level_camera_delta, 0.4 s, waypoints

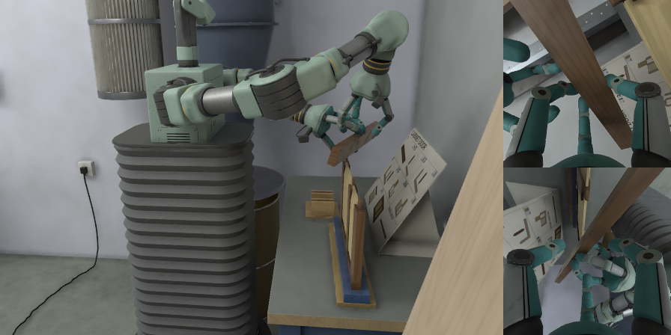R 262 219 1021, -11 92 38, -83 -29 48, 74, tips 0 -45 146, 39 22 147, -39 23 147. L 274 261 1068, 82 30 -49, -28 95 10, 34, tips 0 37 146, 13 -14 143, -13 -14 143. Base. Camera 600, -1 31 95, 100 2 0

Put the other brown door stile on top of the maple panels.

R501547516500501499501t500500500i500500500m500500500 L500500500500500500485t500461481i501526493m500527492 B500500500
